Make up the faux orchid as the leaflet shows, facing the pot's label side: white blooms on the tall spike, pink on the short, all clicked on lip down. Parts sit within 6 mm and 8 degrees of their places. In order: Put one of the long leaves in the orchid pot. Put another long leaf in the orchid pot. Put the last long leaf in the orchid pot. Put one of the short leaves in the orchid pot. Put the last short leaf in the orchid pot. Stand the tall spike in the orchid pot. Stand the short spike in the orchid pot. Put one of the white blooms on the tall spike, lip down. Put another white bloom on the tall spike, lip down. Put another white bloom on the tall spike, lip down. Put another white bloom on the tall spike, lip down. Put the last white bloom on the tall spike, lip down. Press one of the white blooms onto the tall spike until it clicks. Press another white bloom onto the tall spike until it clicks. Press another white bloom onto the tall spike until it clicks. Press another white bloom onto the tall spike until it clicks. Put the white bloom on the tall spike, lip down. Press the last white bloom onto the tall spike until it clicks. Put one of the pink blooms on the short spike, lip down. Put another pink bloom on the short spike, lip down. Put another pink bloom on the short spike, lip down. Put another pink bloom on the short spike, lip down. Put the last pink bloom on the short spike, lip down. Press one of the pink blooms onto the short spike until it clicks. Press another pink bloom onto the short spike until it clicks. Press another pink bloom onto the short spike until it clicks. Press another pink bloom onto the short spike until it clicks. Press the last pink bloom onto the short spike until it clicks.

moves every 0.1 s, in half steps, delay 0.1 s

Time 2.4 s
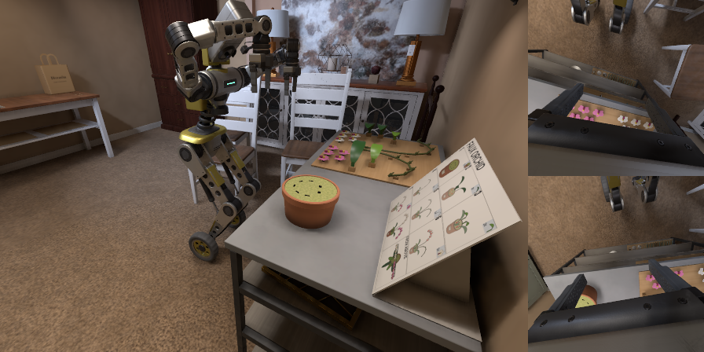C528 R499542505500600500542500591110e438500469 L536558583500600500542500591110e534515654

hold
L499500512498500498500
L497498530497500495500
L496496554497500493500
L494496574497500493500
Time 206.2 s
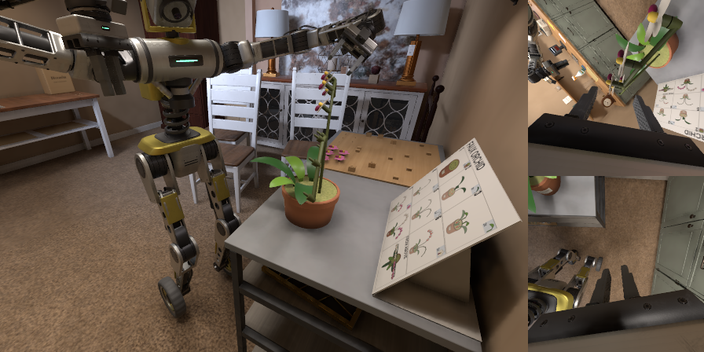C528 R424526382510599490472493404019e350493377 L558517453441554440578557475064e539500536

L498504498
hold
hold
L490510490
L481520477
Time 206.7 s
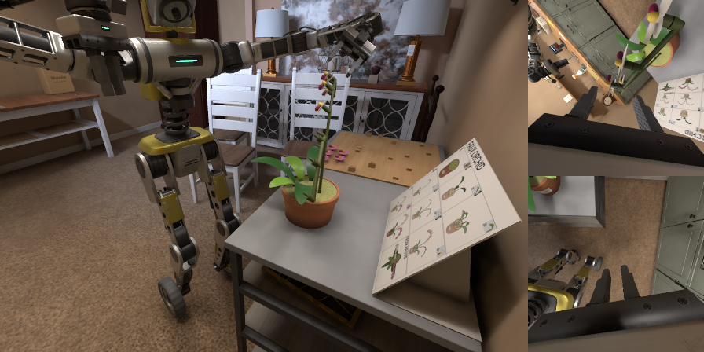C528 R424526382510599490472493404019e350493377 L557518452441554440578557475064e539501536

L474526472
L474526472
L479522477
L485514484500498500460
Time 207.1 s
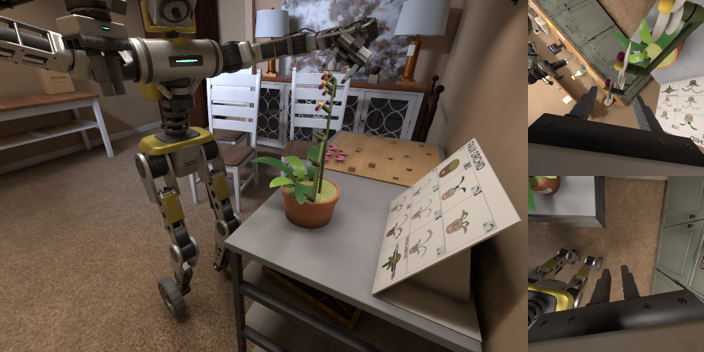C528 R424526382510599490472493404019e350493377 L552523447441554440578557475064e539502536

L492508490500500500460
L499504496500500500460
L500506498500500500460
L500506498500500500460
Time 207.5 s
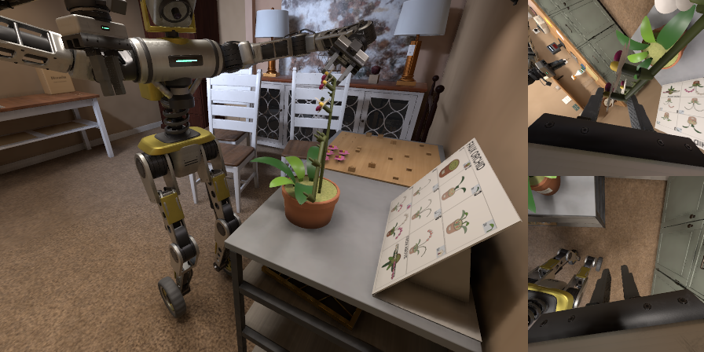C528 R424526382510599490472493404019e350493377 L551524446441554439578557475043e540502536

L500506498500500500460
hold
hold
hold
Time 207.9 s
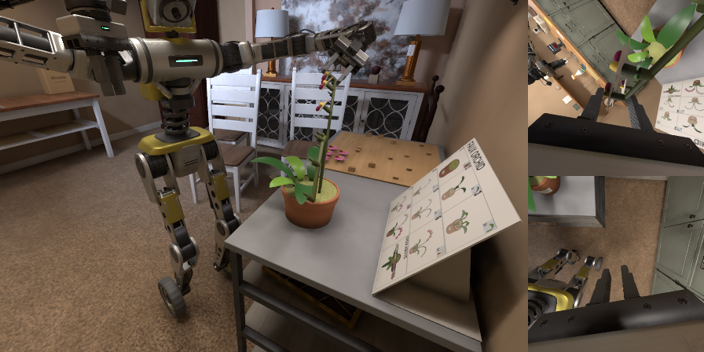C528 R424526382510599490472493404019e350493377 L551524446441553439578557474043e540502536

hold
L500506498502500500522
hold
hold
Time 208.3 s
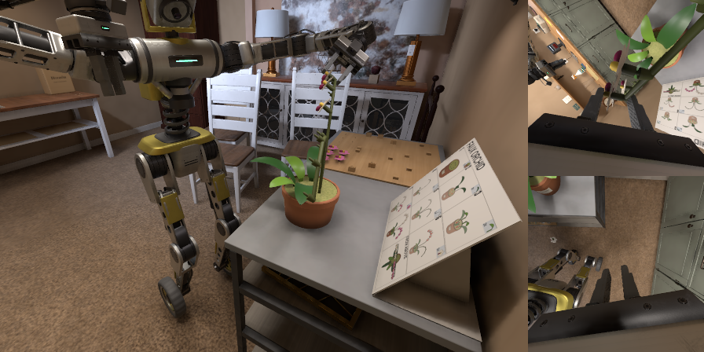C528 R424526382510599490472493404019e350493377 L551524445441553439578557475064e540502536

hold
hold
hold
hold
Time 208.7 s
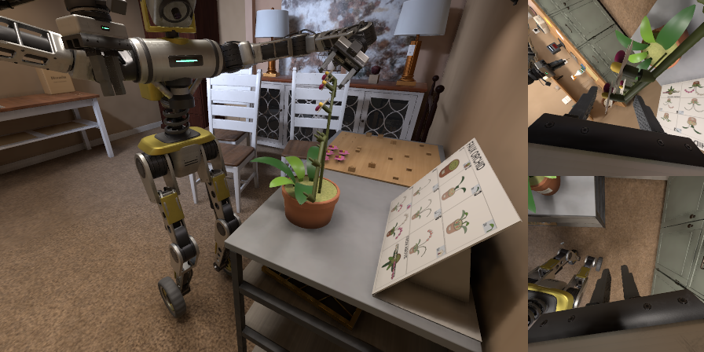C528 R424526382510599490472493404019e350493377 L551525445441554439578557475065e540502536

hold
hold
hold
hold
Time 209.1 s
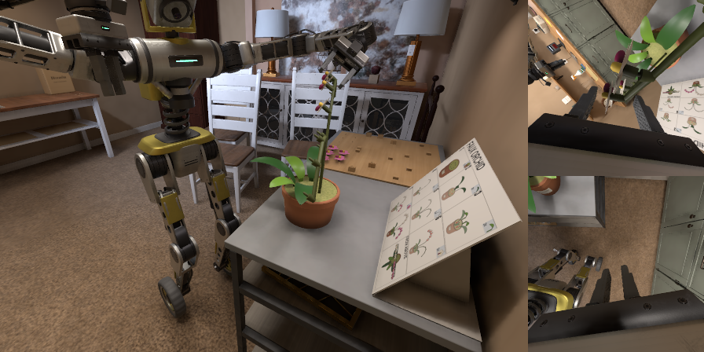C528 R424526382510599490472493404019e350493377 L551525445441554439578557475065e540502536

hold
hold
hold
hold
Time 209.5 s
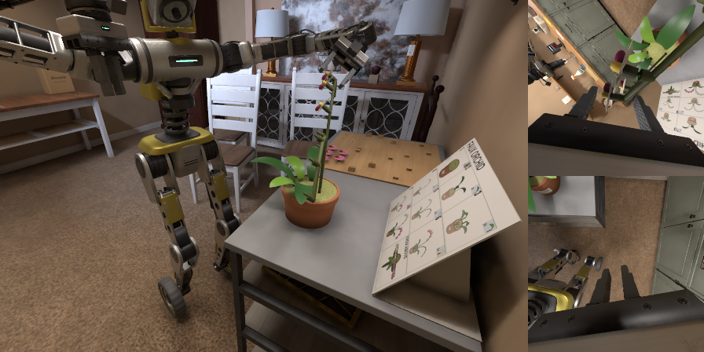C528 R424526382510599490472493404019e350493377 L551525445441554439578557475065e540502536

L510490512
L523480526
L533470536
L535470543
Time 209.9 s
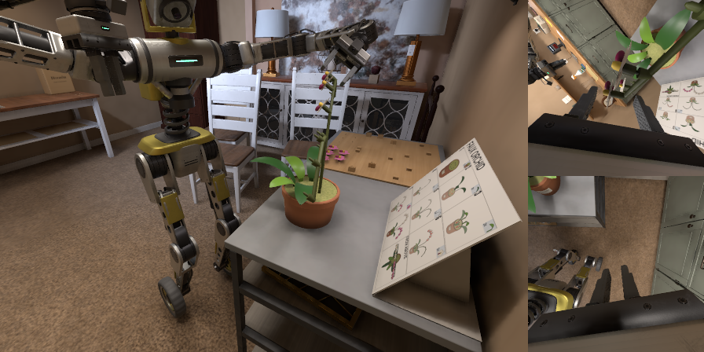C528 R424526382510599490472493404019e350493377 L554522449441554439578557475065e539502536

L534478559502504498500
L531490571506506499500
L528502568506504499500
L520512556504504499500
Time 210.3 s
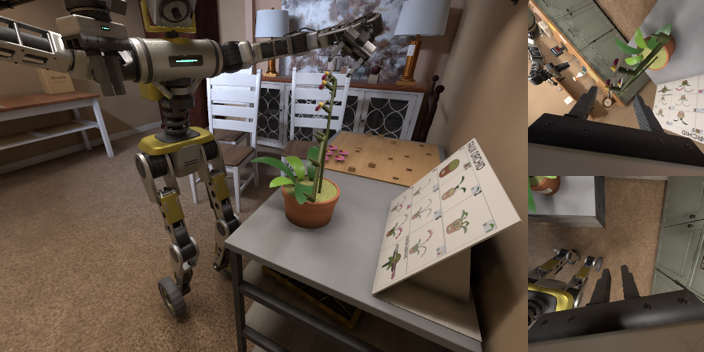C528 R424526382510599490472493404019e350493377 L562518463440556442578557475065e539501538

L509518535504502499500
L499520514504502499500
hold
hold
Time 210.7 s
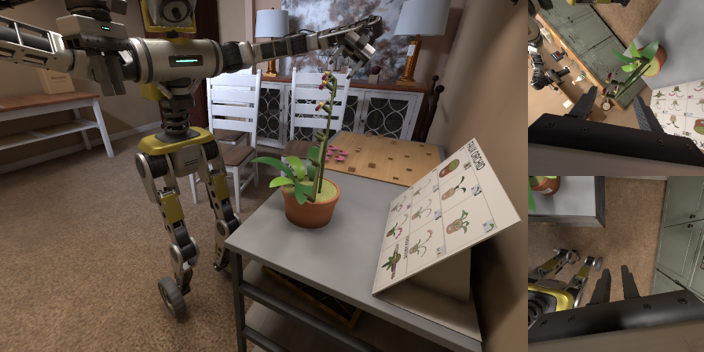C528 R424526382510599490472493404019e350493377 L563521468440557445578557475065e538503540

L500502500
hold
hold
hold
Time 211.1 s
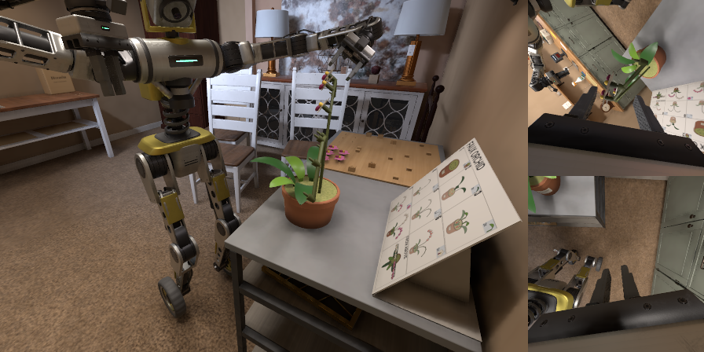C528 R424526382510599490472493404019e350493377 L563522468440557445578557475065e538503540

L490510488500502498500
L481522477500504498500
L473528473
L473528473
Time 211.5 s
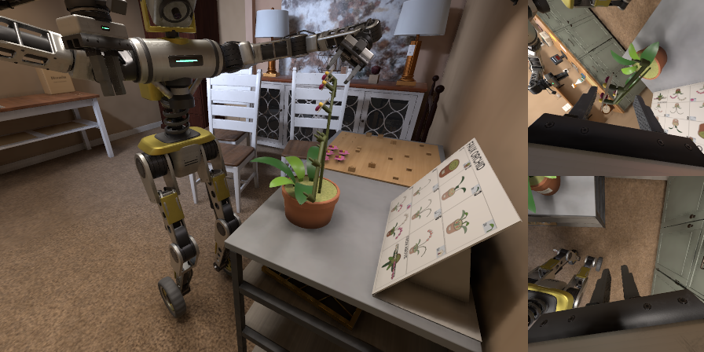C528 R424526382510599490472493404019e350493377 L559526464439558446578557473065e538504540

L476522478e496502509
L483516484498500500460e496498507
L494508490498500500460
L501504496500500500460
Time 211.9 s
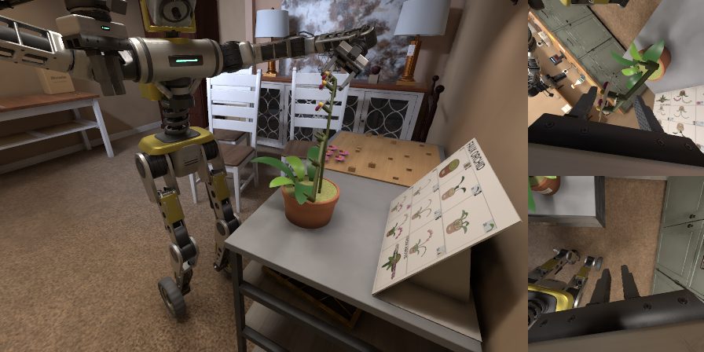C528 R424526382510599490472493404019e350493377 L556529461439558445578556473046e538504541

L502502498502500500460
L502502498502500500460
L502502500500500500460
hold
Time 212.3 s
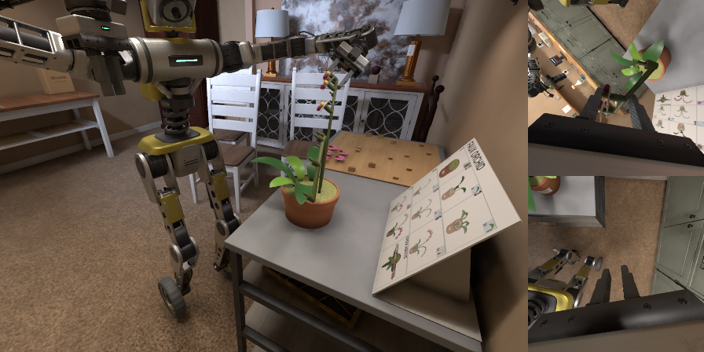C528 R424526382510599490472493404019e350493377 L556529460439558446578556472045e538504540

L500502500502498500500
hold
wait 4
L500500498502498500519
hold
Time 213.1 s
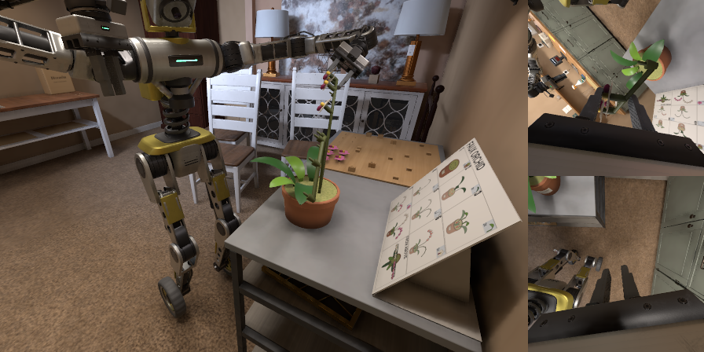C528 R424526382510599490472493404019e350493377 L556529460439558446578556472054e538504540

hold
L500500500
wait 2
L513486513
L529474527
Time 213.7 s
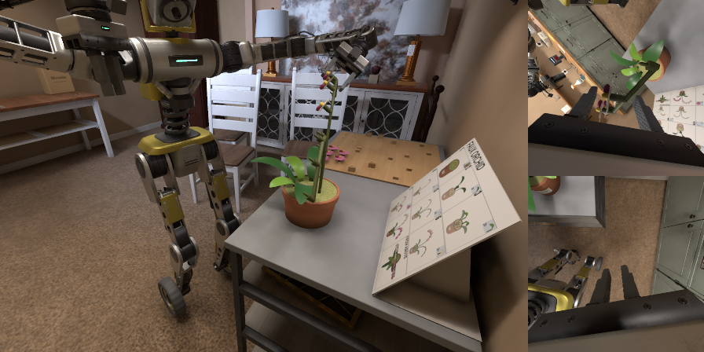C528 R424526382510599490472493404019e350493377 L556529461439558446578557473064e538504540

L541474544505504497500
L545486555509506496500
L540510560513510495500
L528532558518512494500
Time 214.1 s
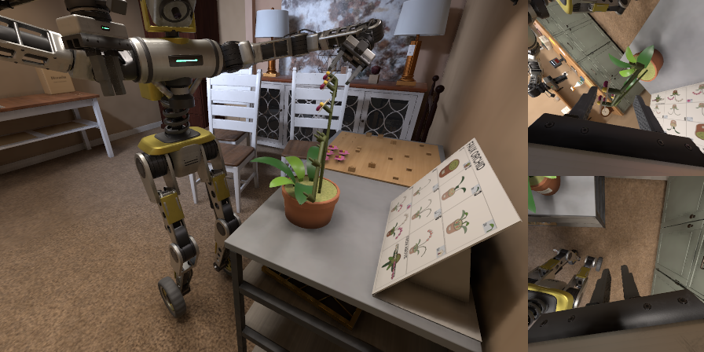C528 R424526382510599490472493404019e350493377 L565525470439562450578556473064e539502537

L514538540515512495500
L502530519511508498500
L497518505506504499500
hold
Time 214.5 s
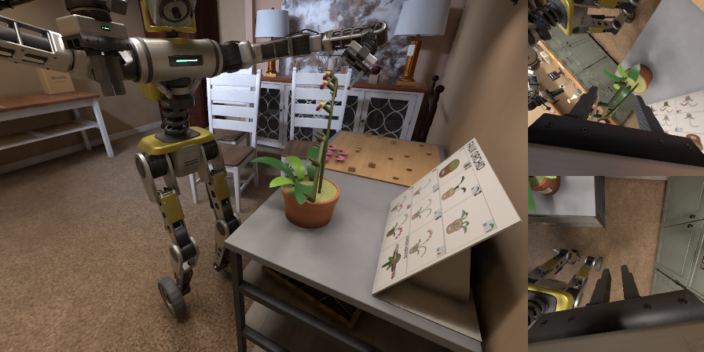C528 R424526382510599490472493404019e350493377 L568532477438567460578557473064e540502535

hold
hold
L490512492500498502500
L479524483
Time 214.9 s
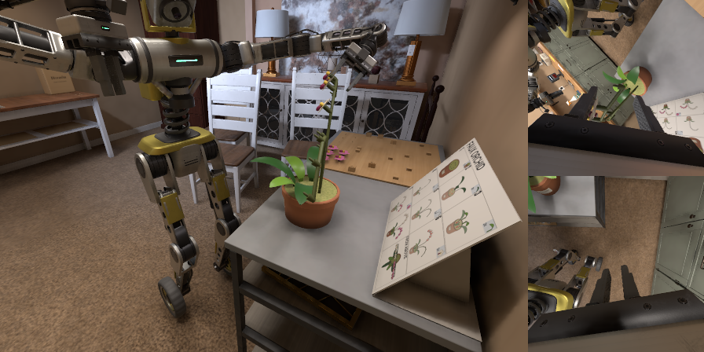C528 R424526382510599490472493404019e350493377 L567532477438568461578557473064e540503536

L471532481502498502500
L469532481
L475526484
L484518488498500500460
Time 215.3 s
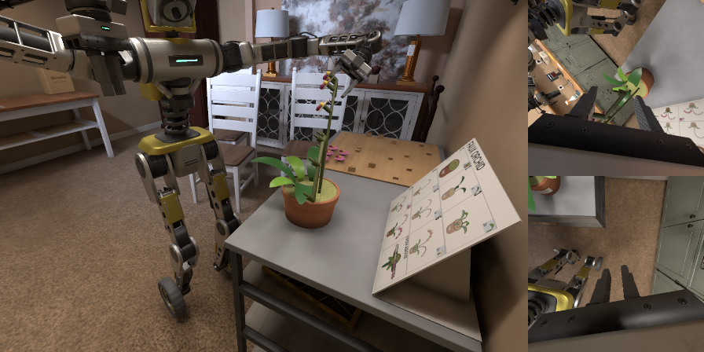C528 R424526382510599490472493404019e350493377 L561539473437567461577558475064e539505539

L491510494498500500460
L494504499500500500460
L496502501500500500473
hold
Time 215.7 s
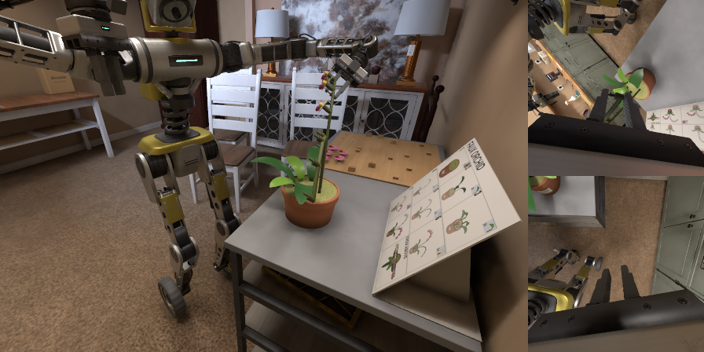C528 R424526382510599490472493404019e350493377 L559541472437567460578558475027e538506541

hold
L500500498
hold
hold
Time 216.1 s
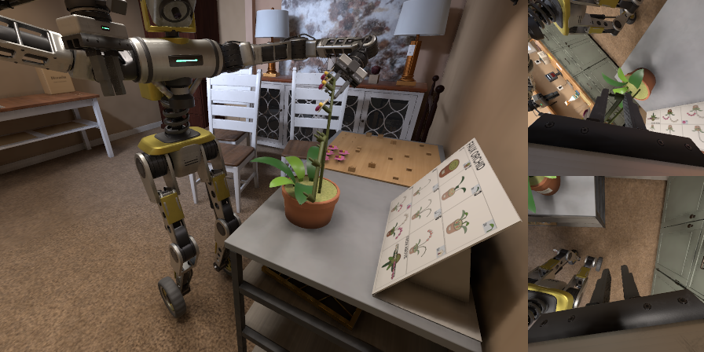C528 R424526382510599490472493404019e350493377 L559541472437567460578558475027e538506541

hold
L500502500500500500513
hold
L500500500
hold
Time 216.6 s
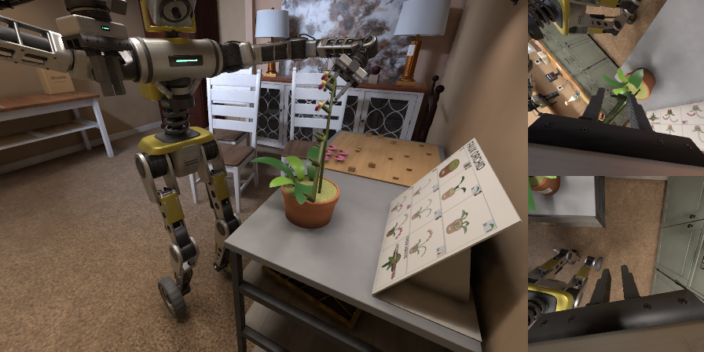C528 R424526382510599490472493404019e350493377 L559541472437567460578558475040e538506541

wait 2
L513486507
L527470518
L533458526501502494500
L526456530503504486500
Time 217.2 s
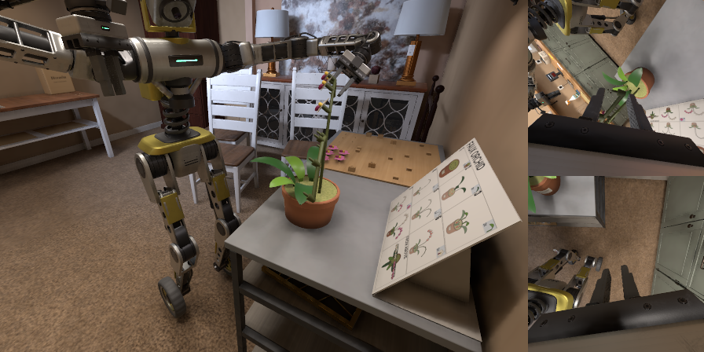C528 R424526382510599490472493404019e350493377 L564535476438568461578556474040e539504539

L498462528507508477500
L470472526509510471500
L450480520511512468500
L441486515511512468500
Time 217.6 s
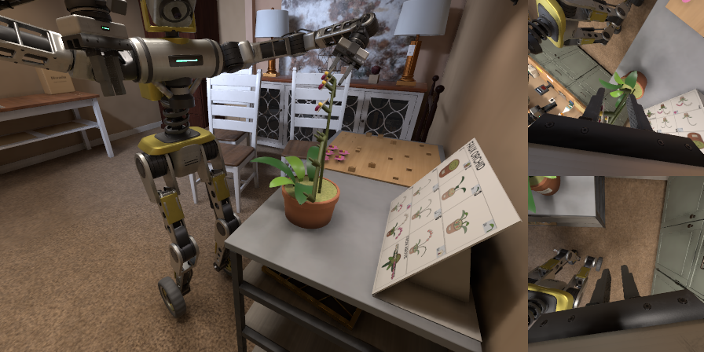C528 R424526382510599490472493404019e350493377 L559529481451581469586541472040e536502546

L438490511511514470500
L437492506509514469500
L436492502509514469500
L436494500509514469500
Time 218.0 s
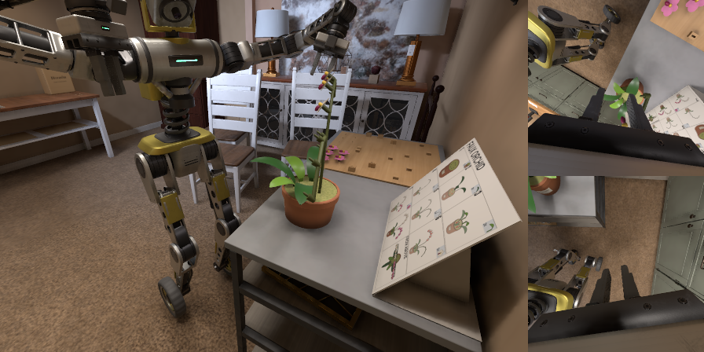C528 R424526382510599490472493404019e350493377 L546527483469593479591522465040e532503554

L437494496507514469500e492492510
L438496492507514469500e494490507
L439498490505512468500e496484499
L441498489505512468500e499480494
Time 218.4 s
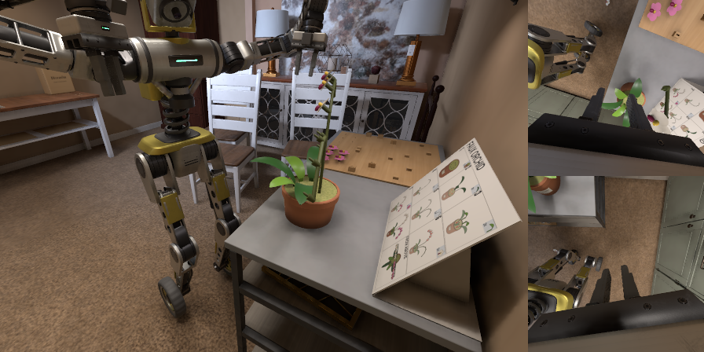C528 R424526382510599490472493404019e350493377 L531526481494599486590499456040e530501555

L451498491506510473500e505482489
L463500492505508479494e504478484
L479502495505506485500e505486489
L488500497504506491500e502488490
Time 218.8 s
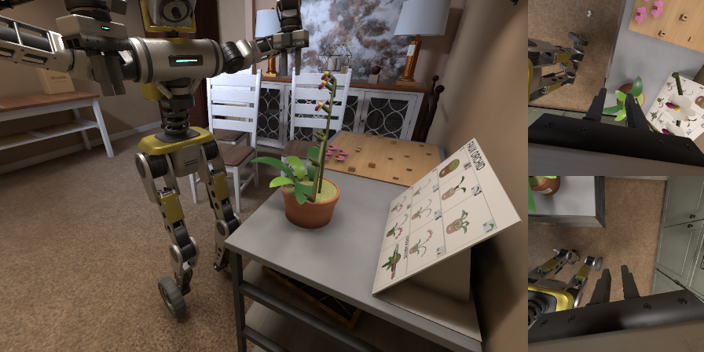C528 R424526382510599490472493404019e350493377 L524526480508599489586488451034e531497552

L494500499
L498500500500500498500
hold
hold
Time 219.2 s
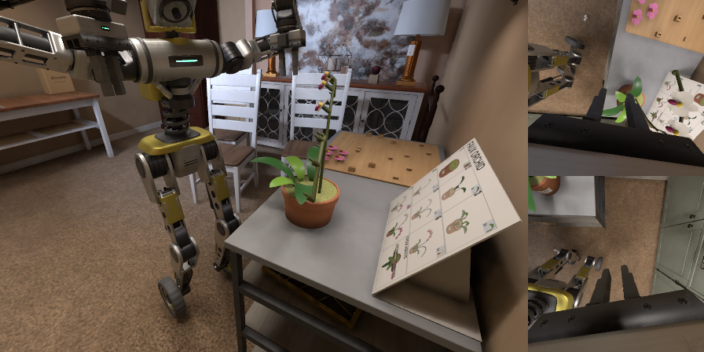C528 R424526382510599490472493404019e350493377 L524526480510599490586486450034e531496552

B500500499
B500500491
B500500477
R498500500 L500500498 B500500460
L498500498500502500500 B500500446
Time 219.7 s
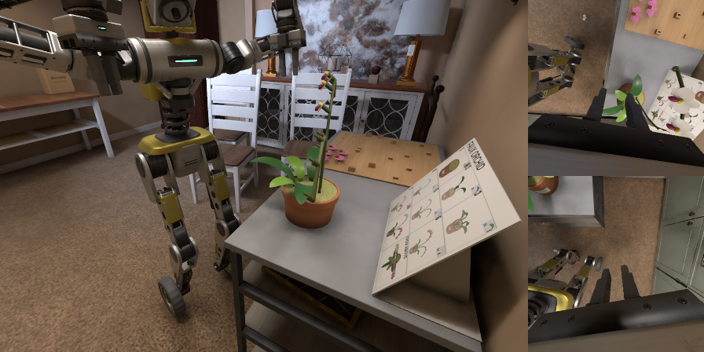C528 R420526382509599489468493405019e344493382 L524526475510599490583486447034e535496545

R498500500 L498500498 B500500437
B500500432
B500500431
B500500435
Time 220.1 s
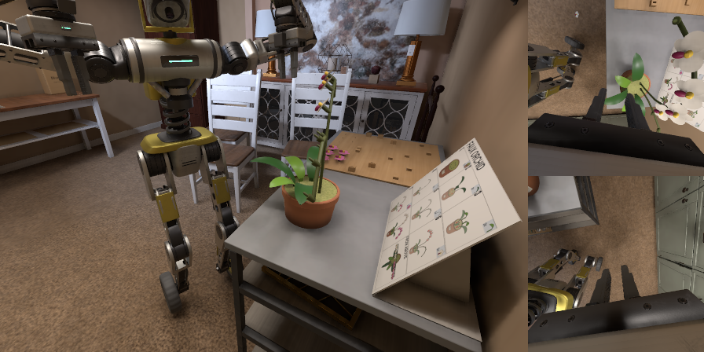C528 R400526384507599488451493413019e325493399 L520526456508599488571486431034e545496521

B500500444
B500500456
B500500471
hold
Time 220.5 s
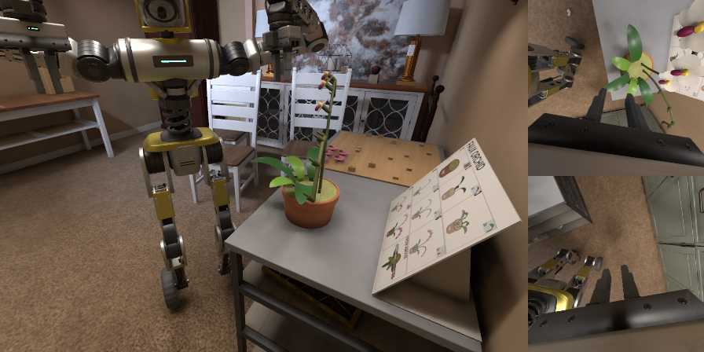C528 R384526388506599487438493422019e314493413 L514526441506599487560486421034e548496503

R502500498 L502500502 B494500499
B485500501
B473500500
B463500500
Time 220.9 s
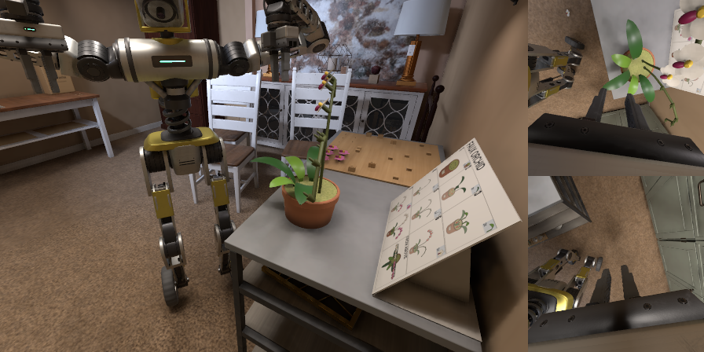C528 R382527392505599487437493422019e312493419 L512526443505599487559487420034e546496509

B453500500
B446500500
B440500500
B435500500
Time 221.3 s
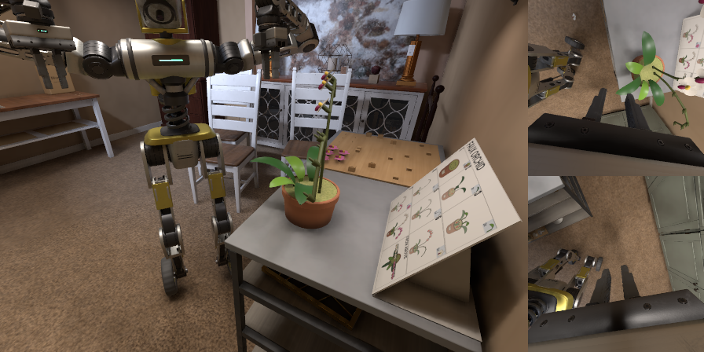C528 R373526414505599487437493422019e304493439 L503526466506599487559486420034e538496530

R500500502 B432500499
B432500499
B433500500
B436500500
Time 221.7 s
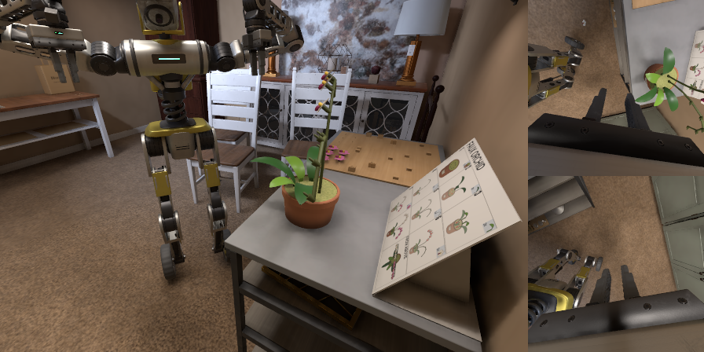C528 R364526439505599487437493423019e293493467 L494526490506599487559486420034e527496557

B441500500
B447500500
B455500500
B464500500
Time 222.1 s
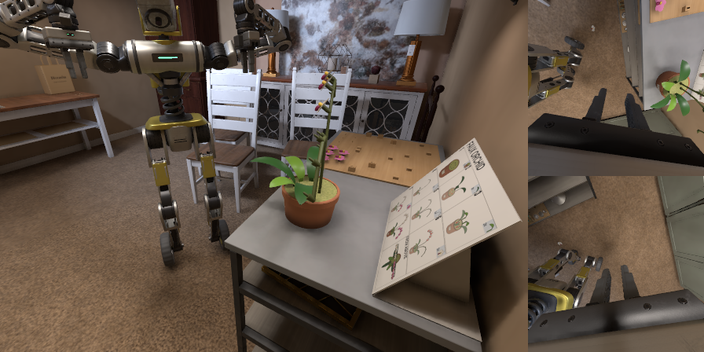C528 R355526462505599486437493422019e284493488 L485526513506599487559486420034e519496578

B474500500
B485500500
hold
hold
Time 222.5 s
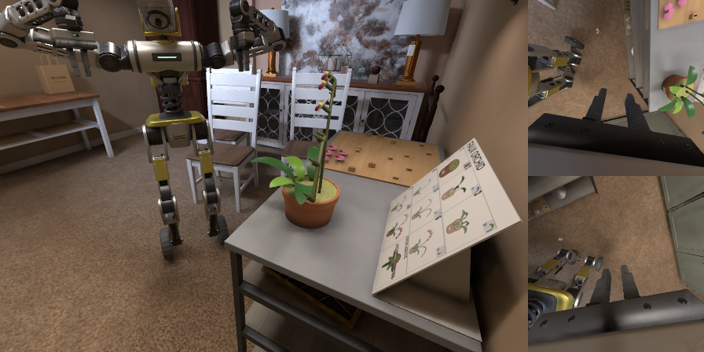C528 R351526471505599486437493423019e281493495 L481526522506599487559486420034e516496585

hold
hold
hold
hold
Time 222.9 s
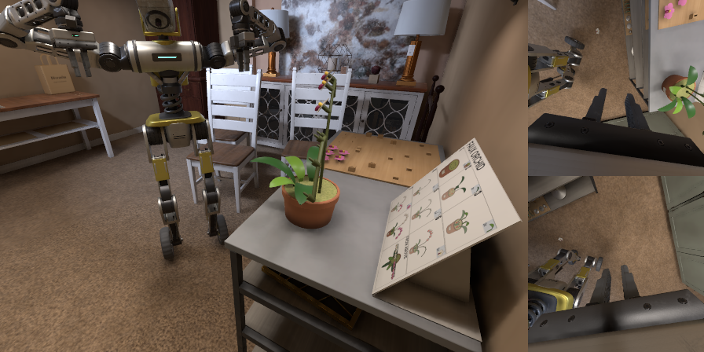C528 R351526470505599487437493423019e282493495 L481526522506599487559486420034e516496585

L500502498
L501504494500502502500
L502506490
L501508486500504502500
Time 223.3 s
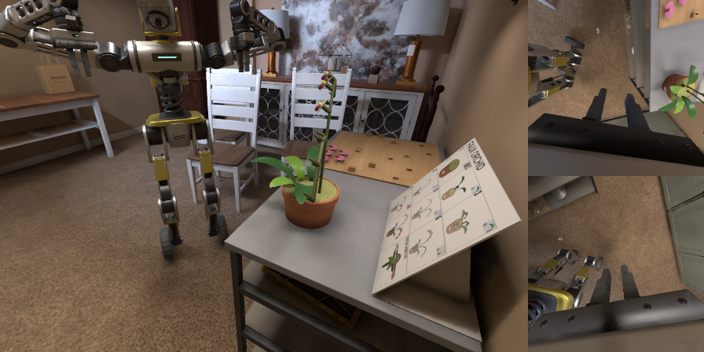C528 R351526470505599487437493422019e282493495 L481527521504599487558487420034e516497585

L502510482499506504500
L502514480499506504500
L503518476499508504500e505512487
L507522471499510506500e505516485
